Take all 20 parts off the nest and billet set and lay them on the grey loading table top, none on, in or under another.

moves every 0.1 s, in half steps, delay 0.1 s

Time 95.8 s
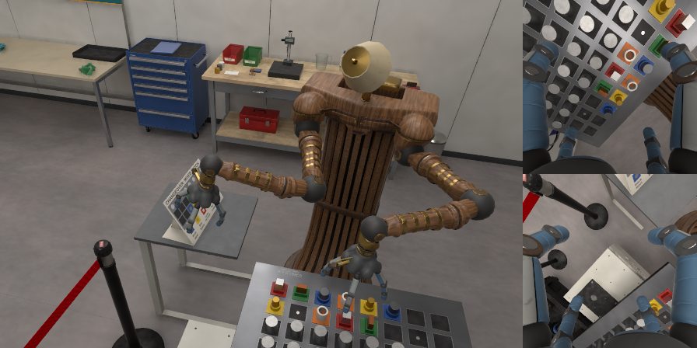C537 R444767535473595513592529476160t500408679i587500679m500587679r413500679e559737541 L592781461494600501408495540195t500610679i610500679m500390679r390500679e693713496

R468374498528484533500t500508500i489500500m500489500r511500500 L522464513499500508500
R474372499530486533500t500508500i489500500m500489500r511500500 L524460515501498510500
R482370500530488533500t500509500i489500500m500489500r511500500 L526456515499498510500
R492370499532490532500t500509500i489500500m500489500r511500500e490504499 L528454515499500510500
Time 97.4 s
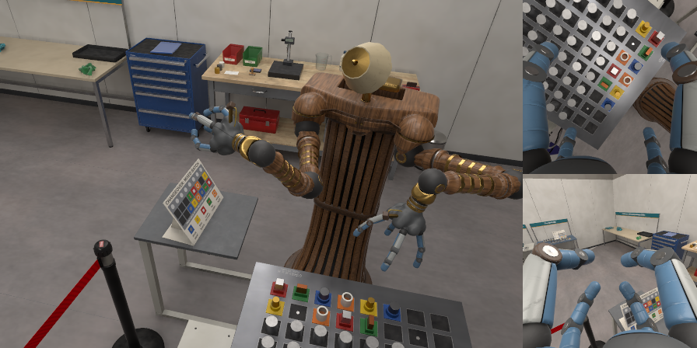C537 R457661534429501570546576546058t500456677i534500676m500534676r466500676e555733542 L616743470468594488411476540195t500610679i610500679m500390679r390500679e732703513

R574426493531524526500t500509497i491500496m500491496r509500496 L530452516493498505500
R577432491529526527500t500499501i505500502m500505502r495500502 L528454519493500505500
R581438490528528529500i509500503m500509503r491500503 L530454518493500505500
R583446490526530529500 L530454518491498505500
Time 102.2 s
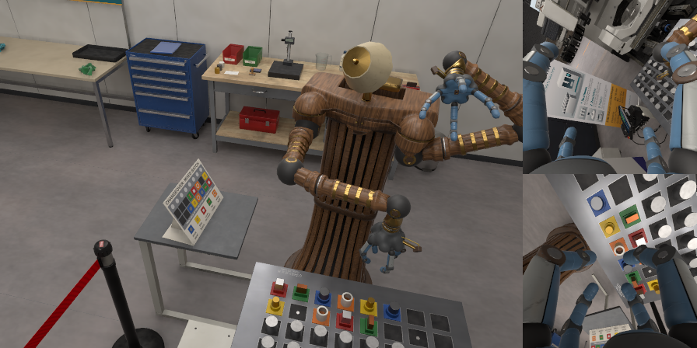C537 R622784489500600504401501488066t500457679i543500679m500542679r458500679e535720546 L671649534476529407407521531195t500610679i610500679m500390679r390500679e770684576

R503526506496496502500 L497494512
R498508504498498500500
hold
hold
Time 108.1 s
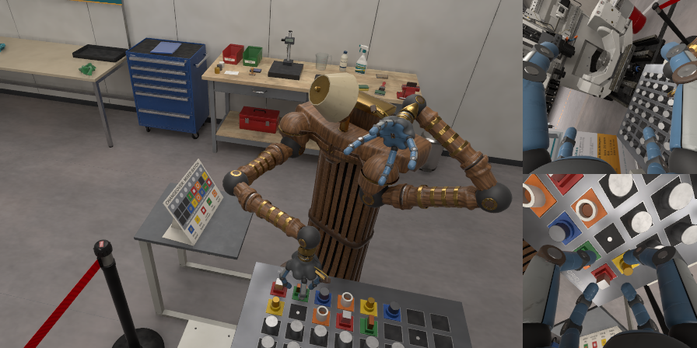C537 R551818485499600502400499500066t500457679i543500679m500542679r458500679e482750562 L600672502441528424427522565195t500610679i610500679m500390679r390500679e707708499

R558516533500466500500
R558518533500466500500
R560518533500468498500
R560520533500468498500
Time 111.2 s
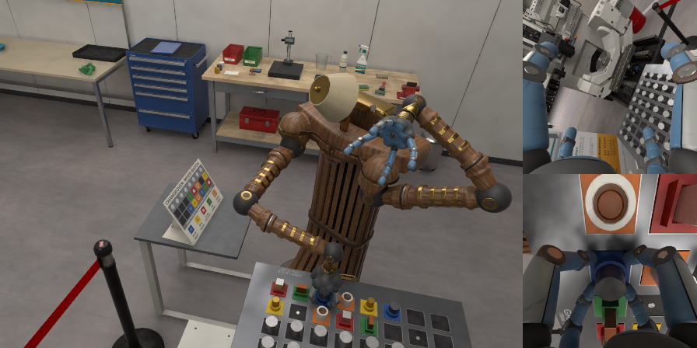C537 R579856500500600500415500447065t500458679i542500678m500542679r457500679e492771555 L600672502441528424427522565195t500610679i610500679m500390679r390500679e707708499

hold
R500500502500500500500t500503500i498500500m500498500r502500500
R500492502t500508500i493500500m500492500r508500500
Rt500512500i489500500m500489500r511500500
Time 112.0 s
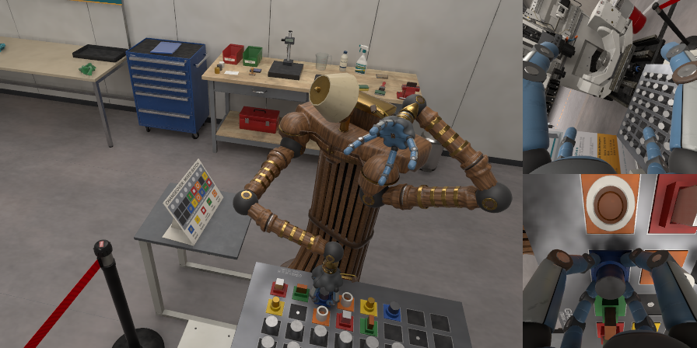C537 R580855500500600500415500447051t500465680i536501680m500535680r465500679e492770555 L600672502441528424427522565195t500610679i610500679m500390679r390500679e707708499

R498498502t500521488i470499484m500471484r527500485
R498494502m500473485
R498482504t500520490i472499485m500473486
R498462504
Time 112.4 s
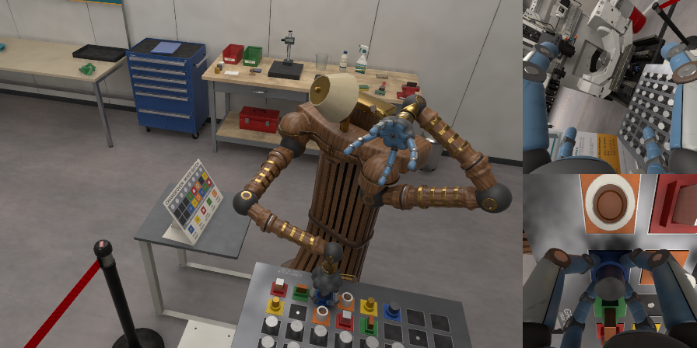C537 R580856500500600500415500447048t500466678i535500678m500533678r467500678e492771555 L600672501441528424427522565195t500610679i610500679m500390679r390500679e707708499

R498436502
R497418504
R473412513500506500500
R444422523500510500500
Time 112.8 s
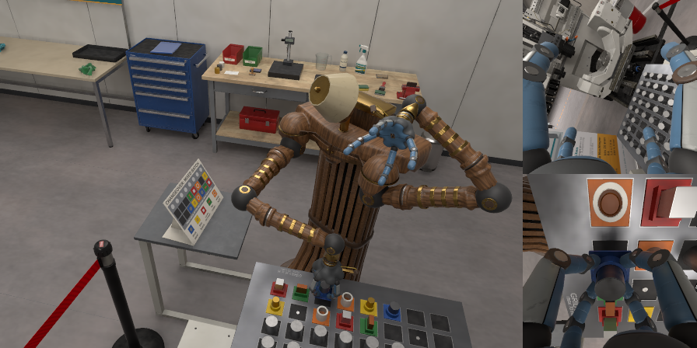C537 R578842500500600500415500447048t500466678i535500678m500533678r467500677e491764556 L600672501441528424427522565195t500610679i610500679m500390679r390500679e707708499

R417446532500514500500e433482546
R404470540502518500500e426496557
R400488540502518500500e425498563
R400494540500518500500e430496567
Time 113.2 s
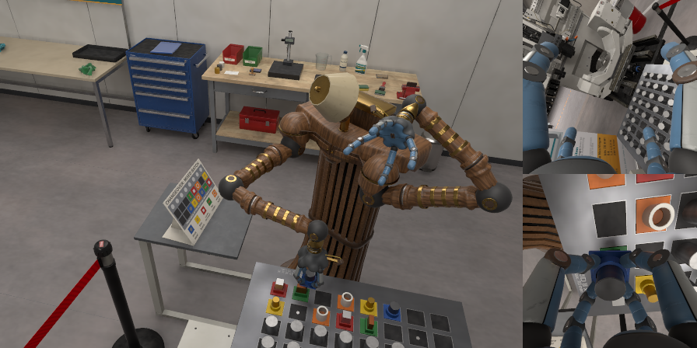C537 R560833507501600500409500458048t500466678i535500678m500533678r467500678e476759566 L599672502441528424427522565195t500610679i610500679m500390679r390500679e707708499

R400496540502518502500
R400498540502518502500
R400498540500518500500
R398498541500518500500
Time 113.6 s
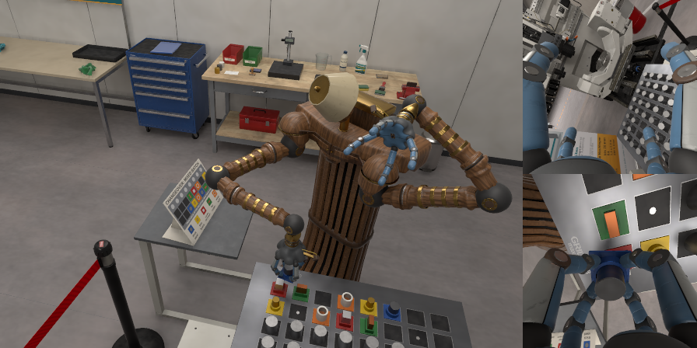C537 R538833515500600500405500470048t500466678i535500678m500533678r467500678e461758582 L600672501441528424427522565195t500610679i610500679m500390679r390500679e707708499

R398498541502518502500
R400498540502518502500
R402496540500518500500m501473486r525499487
R400496540500518500500
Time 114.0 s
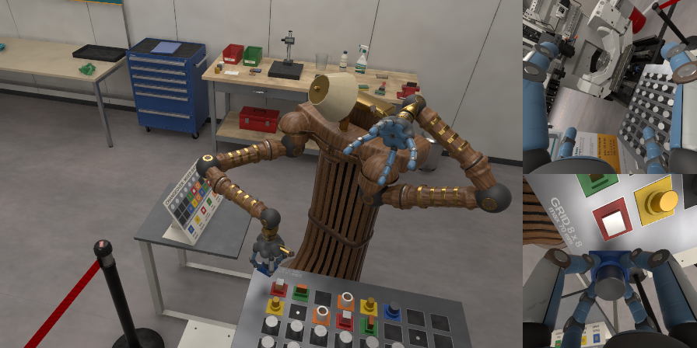C537 R515834523500600500401500484048t500466678i535500678m500533678r467500678e449758600 L600672501441528424427522565195t500610679i610500679m500390679r390500679e707708499

R400496540500518502500
R400496540500518502500e475506576
R400496538500518500500e477506579
R400498538500520500500e481500577
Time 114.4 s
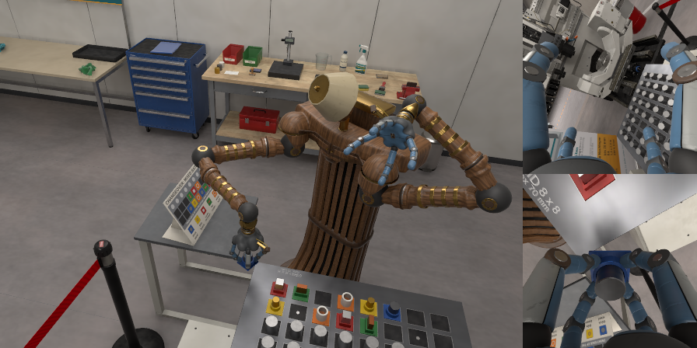C537 R493834532501600500400501497048t500466678i535500678m500533678r467500678e441758620 L600672502441528424427522565195t500610679i610500679m500390679r390500679e708708499

R398498541502520502500
R400496540502518502500
R400496540500518500500
R400496540500518500500
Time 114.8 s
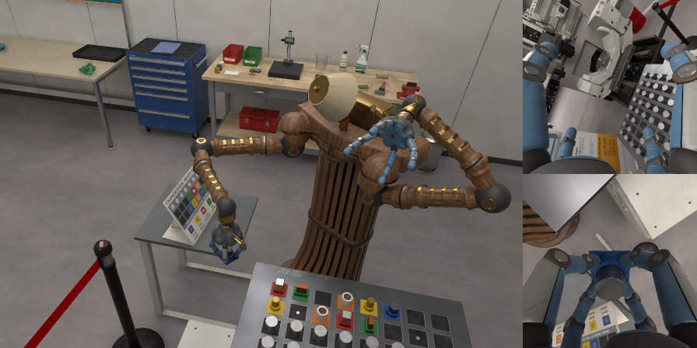C537 R471834540501600500401501512048t500466678i535500678m500533678r467500678e438758636 L600672502441528424427522565195t500610679i610500679m500390679r390500679e707709499

R400496540500518502500
R402498540500518502500
R400498540500518502500
R400496538500518502500
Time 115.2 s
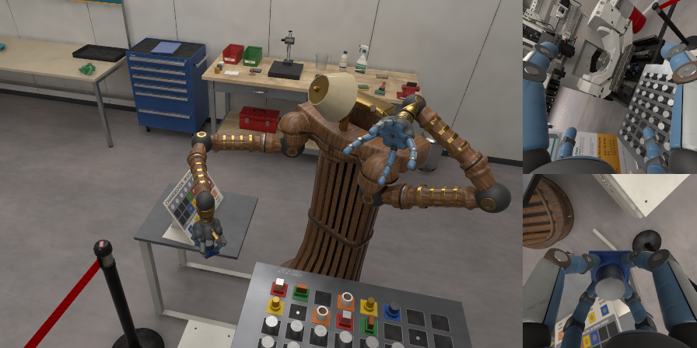C537 R448835548501600500403501526048t500466678i535500678m500533678r467500678e436757650 L600672502441528424427522565195t500610679i610500679m500390679r390500679e708709499

R400496538500518502500e501510538
R402496540500518502500e502510532
R402498540500518502500e501504526
R402496538500518502500e502500520
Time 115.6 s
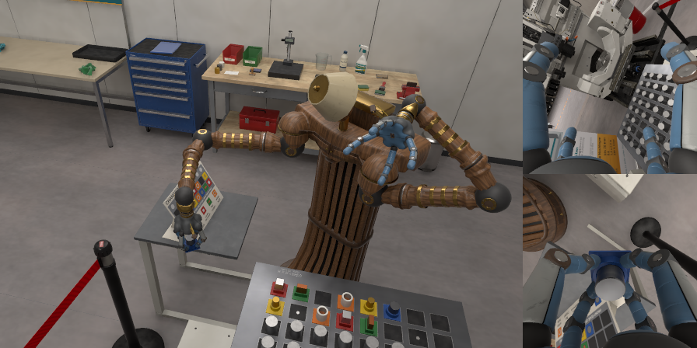C537 R426835556501600500408501539048t500466678i535500678m500533678r467500678e437759659 L599672502441528424427522565195t500610679i610500679m500390679r390500679e708709499

R402496538498518502500e502500516
R402496538498518502500e499502510
R402496542500518502500e500500504
R402496542500518502500
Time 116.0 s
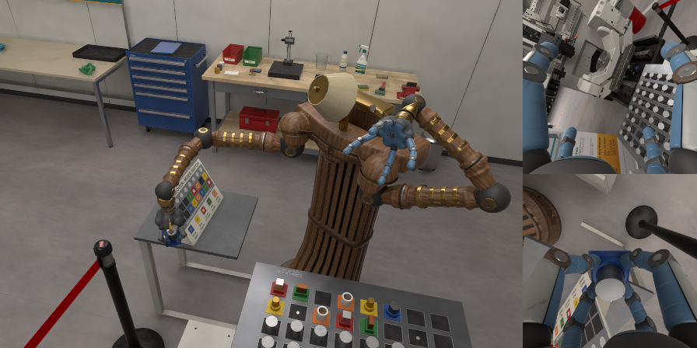C537 R404835565501600500414501551048t500466678i535500678m500533678r467500678e437760663 L599672502441528424427522565195t500610679i610500679m500390679r390500679e707709499

R405498546500518502500i471498485r525498487
R407498550500518504500
R410498553500518504500
R414498557500518502500
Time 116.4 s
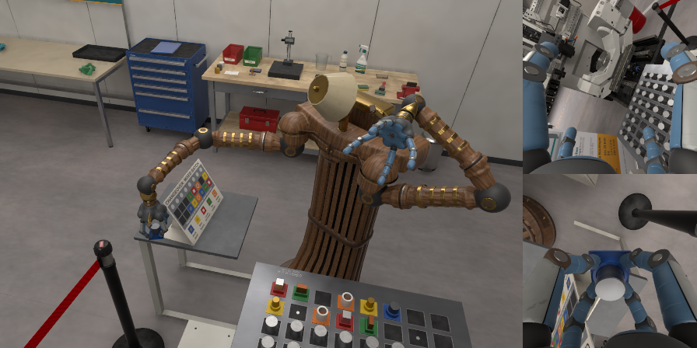C537 R382836575501600500422501563048t500466678i535500678m500533678r467500678e437760664 L599672502441528424427522565195t500610679i610500679m500390679r390500679e708709499

R419500562500518502500
R422500570500518504500
R429502577500518504500
R438502584500518502500
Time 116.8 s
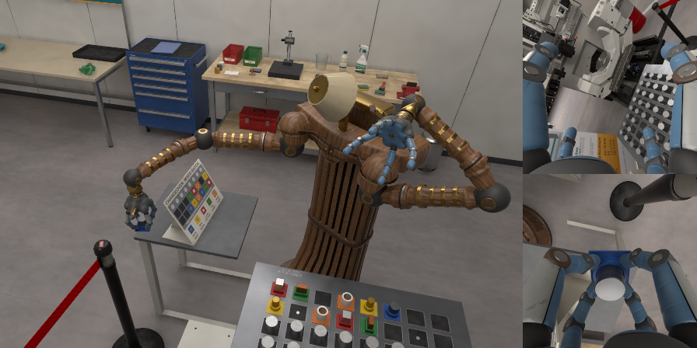C537 R364838590501600500431501573048t500466678i535500678m500533678r467500678e437761663 L599672502441528424427522565195t500610679i610500679m500390679r390500679e708709499

R449504591500518502500
R461506595500518502500
R475506594500518502500
R488504586500516502500
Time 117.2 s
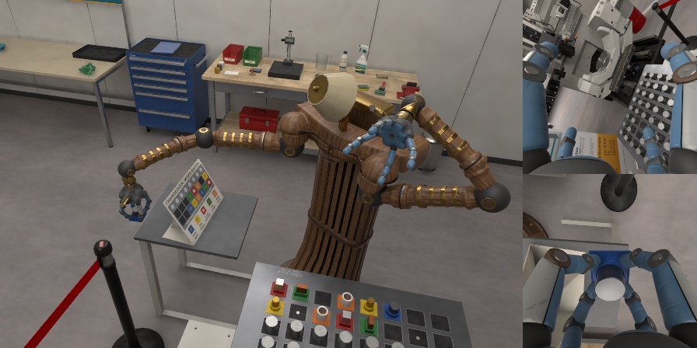C537 R353840610501600500442501582048t500466678i535500678m500533678r467500678e438762668 L599672502441528424427522565195t500610679i610500679m500390679r390500679e708709499

R499502571
R504500552502502502500
R505498526
hold
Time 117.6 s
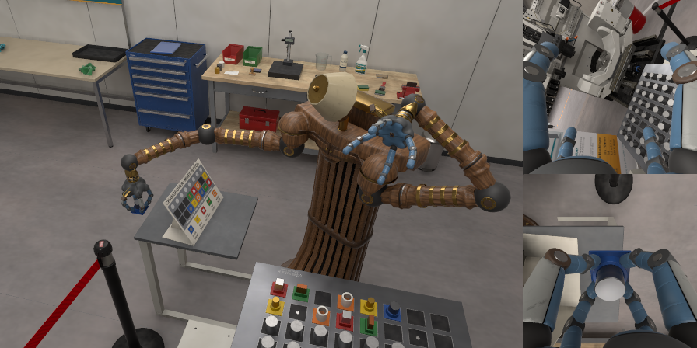C537 R352842624500600500447500585048t500466678i534500678m500533678r467500678e440763678 L599672502441528424427522565195t500610679i610500679m500390679r390500679e708709499

hold
hold
hold
hold
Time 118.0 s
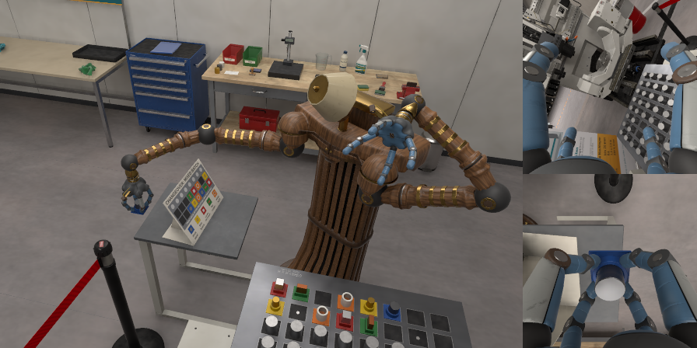C537 R351843624500600500447500585048t500466678i535500678m500533678r467500678e440763679 L599672502441528424427522565195t500610679i610500679m500390679r390500679e708709499

R506490501
R508490499
hold
R504492500
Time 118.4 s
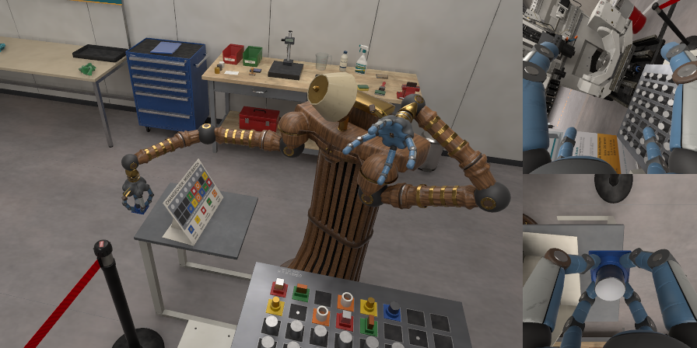C537 R352842624500600500447500585048t500466678i535500678m500533678r467500678e440763679 L599672502441528424427522565195t500610679i610500679m500390679r390500679e707709499

hold
hold
R510502519
R517514542
R523526570
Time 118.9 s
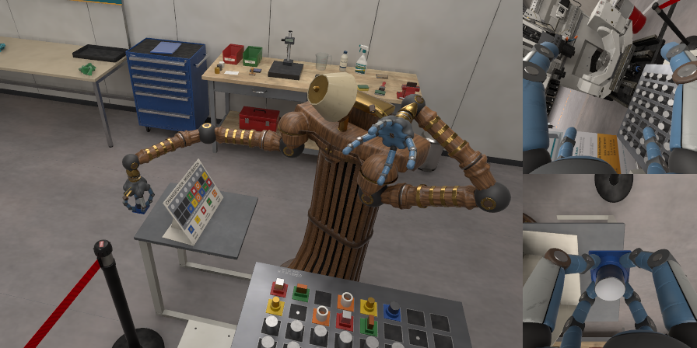C537 R353844626500600501447500585048t500466678i535500678m500533678r467500678e440763681 L599672502441528424427522565195t500610679i610500679m500390679r390500679e708709499

R528532583
R531538593i471498484m502474486r524498488
R532540595
R532540597
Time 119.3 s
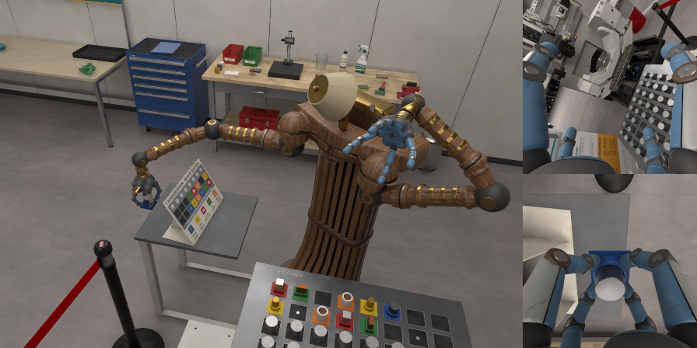C537 R358852645500600500447500585048t500466678i534500678m500533678r467500678e446767696 L599672502441528424427522565195t500610679i610500679m500390679r390500679e708709499

R532540595e538532564
R531546589e537534556
R528554581
R521564556
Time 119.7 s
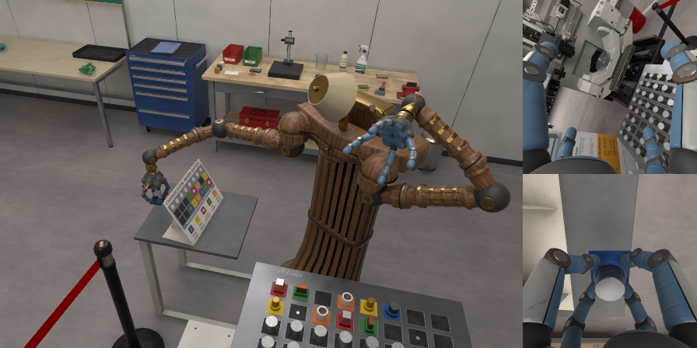C537 R364864665500600500447500585048t500466678i534500678m500533678r467500678e455773711 L599672502441528424427522565195t500610679i610500679m500390679r390500679e707709499

R512568531
R507564511
R504552502
R504538500
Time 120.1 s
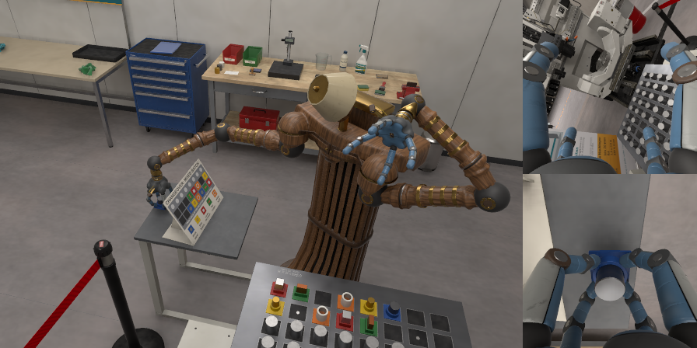C537 R366881671500600500447500585048t500466678i534500678m500533678r467500678e458783713 L599672502441528424427522565195t500610679i610500679m500390679r390500679e707709499

R504526502
R502510502
hold
hold
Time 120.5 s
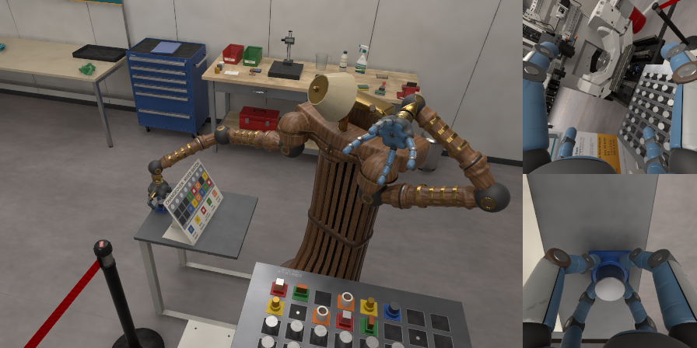C537 R366885672500600500447500585048t500466678i534500678m500533677r467500678e458785712 L599672502441528424427522565195t500610679i610500679m500390679r390500679e707709499

hold
R502500498t500511495i485499493m501486494r513499495
Rt500499500i499500500m500499500r501500500
Ri501500500m500501500r499500500
R502498500t500499500i501500500m500501500r499500500
Rt500499500i501500500m500501500r498500500
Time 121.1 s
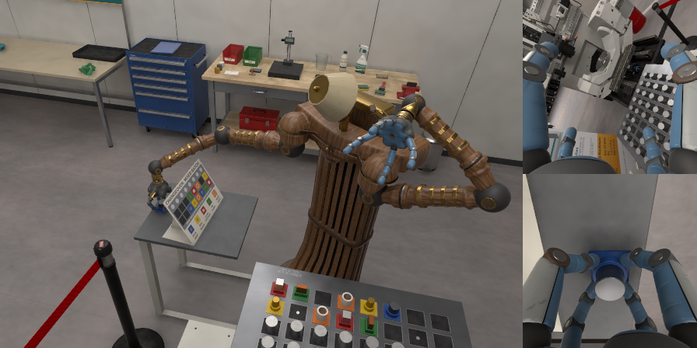C537 R366885672500600500447500585051t500464679i536500678m500535678r466500678e458785712 L599672502441528424427522565195t500610679i610500679m500390679r390500679e707709499

R502494500t500499500i501500500
R504484500m500501499r499500499
R504474500
R504468502
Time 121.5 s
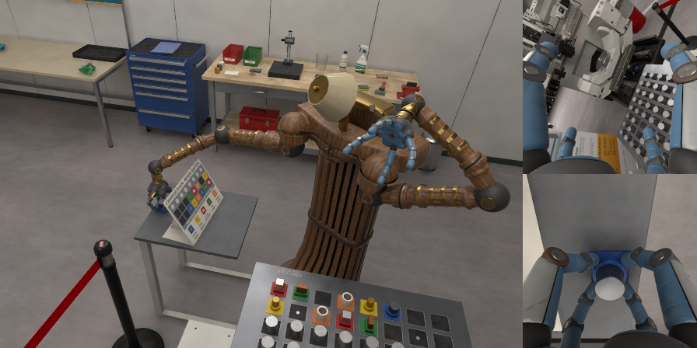C537 R366884672500600500447500585054t500463679i537500678m500536678r464500678e458784713 L599672502441528424427522565195t500610679i610500679m500390679r390500679e707709499

R502468502t500499500
R502480500i501500500m500501501r499500501
R502492500t500499500m500502501r498500501
Rt500499500m500502501r498500501
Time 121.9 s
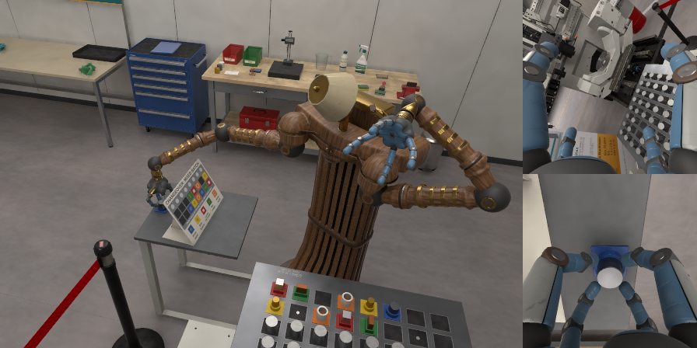C537 R366879672500600500447500585055t500462679i538500678m500537677r463500677e458781714 L599672502441528424427522565195t500610679i610500679m500390679r390500679e707709499

hold
Ri501500500
R504496500
Rt500505500i495500500m500496500r504500500
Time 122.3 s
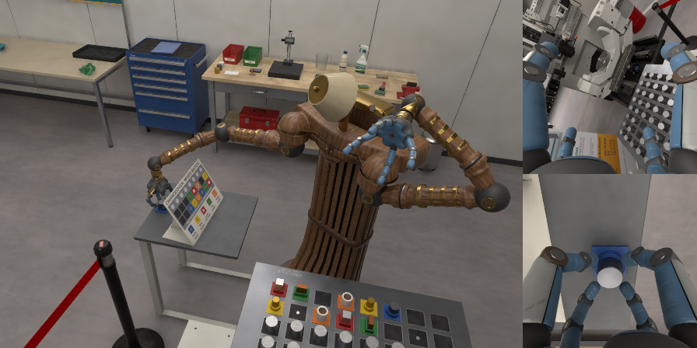C537 R366879672500600500447500585057t500461679i539500678m500538678r462500678e458781714 L599672502441528424427522565195t500610679i610500679m500390679r390500679e707709499

R502500500t500511500i489500500m500490500r510500500
R502500500t500512500i489500500m500489500r511500500
R502496500t500512500i489500500m500489500r511500500
Rt500503498i496500498m500496498r504500498
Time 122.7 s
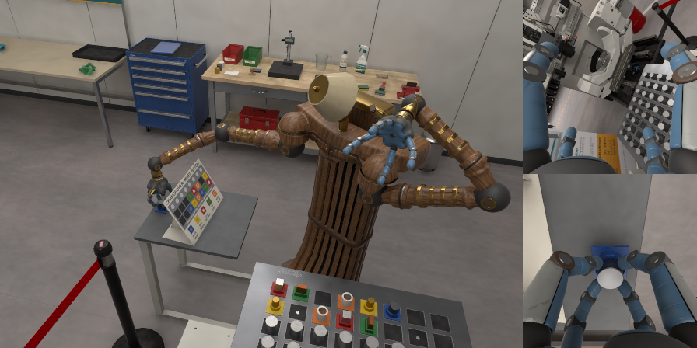C537 R366879672500600500447500585039t500471679i530500679m500530679r471500679e458781714 L599672502441528424427522565195t500610679i610500679m500390679r390500679e707709499

R502498502t500509494i485500492m500486492r513500492
R502498502t500513491i480499488m500480488r518500489
R502494500m500482490
R504482500t500514492i480500489m501481490r518500490
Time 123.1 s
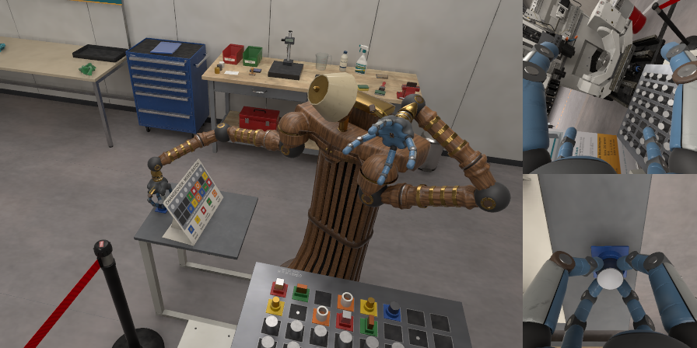C537 R366879672500600500447500585036t500472678i528500678m499528678r472500677e458781714 L599672502441528424427522565195t500610679i610500679m500390679r390500679e707709499

R504466500t500516492i478500488m501479489r521501489
R510452499t500517491i475500486m501476487r523500487
R522442495t500518490i473500484m501475485r524500486
R539452489
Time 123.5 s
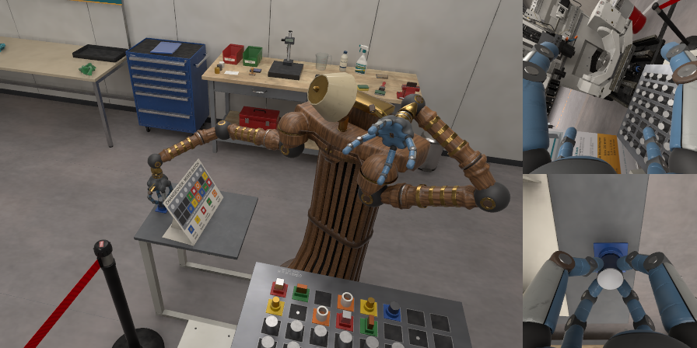C537 R368873672500600500447500585036t500473678i528500678m500528677r473500677e459778716 L599672502441528424427522565195t500610679i610500679m500390679r390500679e707709499

R557472487
R565498484e528506533
R559516487
R543530489
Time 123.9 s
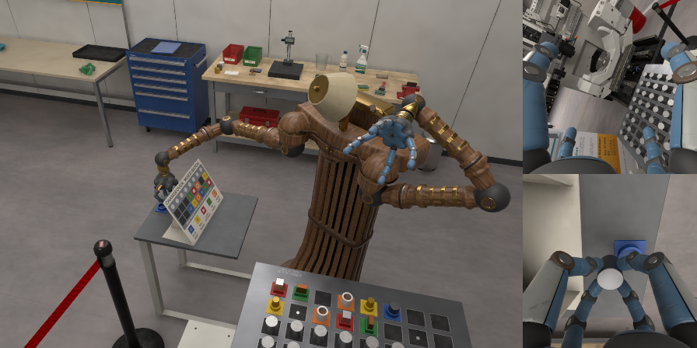C537 R379869669499600501447499585036t500473678i528500678m500528677r473500677e464775723 L599672502442528424427522564195t500610679i610500679m500390679r390500679e707709499

R521540493
R506538499
R502530500
R504516500
